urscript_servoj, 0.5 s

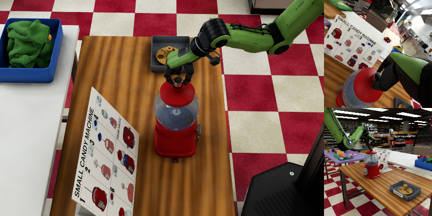R joints 12 17 113 -91 29, 516 -279 325, 0 0 -100, 89 -46 0, 18, tips 15 24 125, 15 69 125, 6 44 69, -10 42 61. Torso joints 897. Base. Camera 991 616 1406, -27 -58 -77, -91 41 1
servoj([0.2019, 0.2982, 1.9675, -1.5936, 0.5044])
rq_move(208)
set_thumb([0.015, 0.024, 0.125])
set_index([0.015, 0.069, 0.125])
set_middle([0.006, 0.044, 0.069])
set_ring([-0.010, 0.042, 0.061])
set_torso([0.897])
set_base([0.000, 0.000, 0.0000])

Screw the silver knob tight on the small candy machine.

servoj([0.2026, 0.2980, 1.9676, -1.5951, 0.5046])
rq_move(233)
set_thumb([-0.002, 0.032, 0.125])
set_index([0.033, 0.062, 0.125])
set_middle([0.006, 0.045, 0.068])
set_base([0.000, 0.000, 0.0001])
